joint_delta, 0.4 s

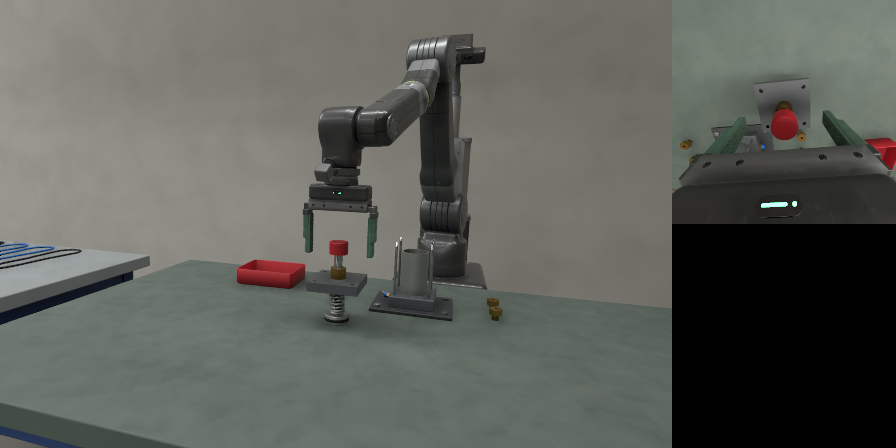R joints 12 36 76 0 68 -13, 563 -175 146, 0 0 -100, 1 -100 0, 110. Torso joints 446. Base. Camera 1302 32 300, -95 -28 -14, -28 96 3

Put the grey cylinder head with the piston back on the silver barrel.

R500539534500426500500 B500500500
